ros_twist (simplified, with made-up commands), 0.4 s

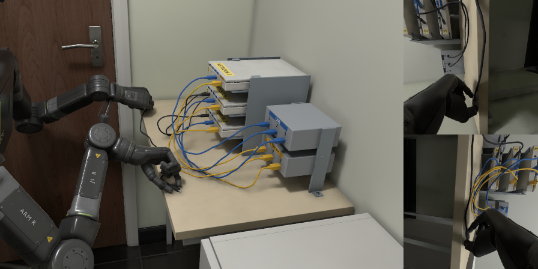R 503 -114 12, 46 -65 -61, 85 52 10, 8, tips 13 30 124, 15 64 125, 7 43 75, -10 40 66, -21 39 60. L 507 408 12, 40 69 -61, -90 43 -10, 9, tips 14 -30 124, 15 -64 126, 6 -43 74, -10 -40 66, -22 -39 59. Base. Camera 330 -893 576, 27 85 -46, 96 -28 4

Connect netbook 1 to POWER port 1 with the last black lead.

right_twist: {linear: {x: 0.000, y: 0.000, z: -0.008}, angular: {x: 0.00, y: 0.00, z: 0.00}}
right_gripper: {position: 0.009}
right_thumb: {thumb_x: 0.004, thumb_y: 0.002, thumb_z: 0.000}
right_index: {index_x: 0.000, index_y: 0.000, index_z: 0.000}
right_middle: {middle_x: 0.000, middle_y: 0.000, middle_z: 0.000}
right_ring: {ring_x: 0.000, ring_y: 0.000, ring_z: 0.000}
right_little: {little_x: 0.000, little_y: 0.000, little_z: 0.000}
left_twist: {linear: {x: -0.002, y: -0.001, z: -0.008}, angular: {x: 0.00, y: 0.00, z: 0.00}}
left_gripper: {position: 0.009}
left_thumb: {thumb_x: 0.003, thumb_y: 0.000, thumb_z: -0.001}
left_index: {index_x: 0.000, index_y: 0.005, index_z: 0.000}
left_middle: {middle_x: 0.000, middle_y: 0.000, middle_z: 0.000}
left_ring: {ring_x: 0.000, ring_y: 0.000, ring_z: 0.000}
left_little: {little_x: 0.000, little_y: 0.000, little_z: 0.000}
cmd_vel: {linear: {x: 0.000, y: 0.000}, angular: {z: 0.000}}
